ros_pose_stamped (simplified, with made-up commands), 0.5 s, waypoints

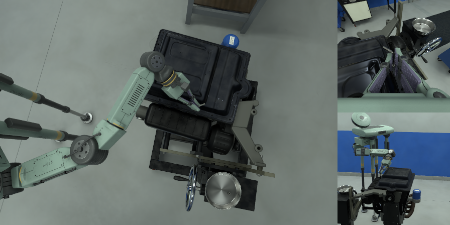R 388 735 1021, 77 26 -59, 32 -95 0, 4. Camera 476 552 1885, -14 9 -99, 56 83 0
pose: {position: {x: 0.3876, y: 0.7348, z: 1.0214}, orientation: {x: -0.880, y: -0.144, z: -0.447, w: 0.072}}
gripper: {position: 0.0039}

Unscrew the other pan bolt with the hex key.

pose: {position: {x: 0.3889, y: 0.7336, z: 1.0204}, orientation: {x: -0.866, y: -0.217, z: -0.436, w: 0.109}}
gripper: {position: 0.0000}
